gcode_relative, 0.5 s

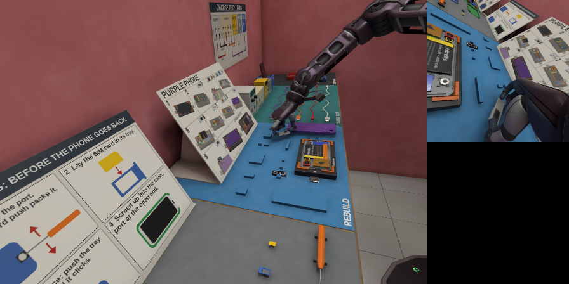R 211 -609 824, 1 1 -100, 97 -25 1, 26, tips 13 13 91, 13 66 91, 5 37 55, -8 33 50, -18 33 45. Base. Camera 828 -134 1201, -49 -75 -45, -79 60 -12

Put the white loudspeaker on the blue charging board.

G91 G1 X-0.3 Y23.4 Z12.0 A-0.1 B0.4 C-10.9 S10.4
M100 (ring) 0.1 0.9 -1.1
M100 (little) -0.2 1.1 -0.6
